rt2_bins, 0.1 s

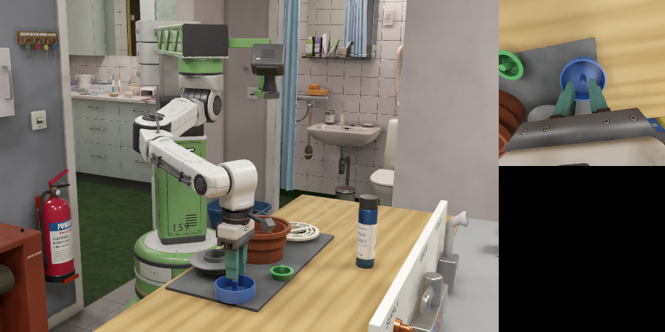R 932 -46 69, 0 0 -100, 73 -68 0, 28. Base. Camera 2078 -364 591, -93 28 -22, 29 96 1

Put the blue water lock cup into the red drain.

0 128 127 123 128 128 128 180 128 128 128
